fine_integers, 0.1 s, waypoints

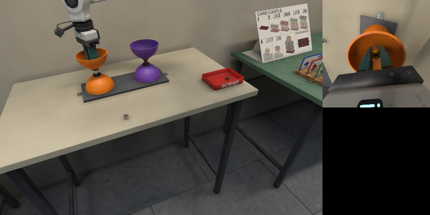R 821 334 138, 0 0 -100, 93 36 0, 25. Base. Camera 20 346 461, 74 -27 -61, -38 -93 -5
82118,33414,13812,17737,25908,27,2487,0,0,0

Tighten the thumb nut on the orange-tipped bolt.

82135,33479,13901,23566,20743,15,27,1,0,3
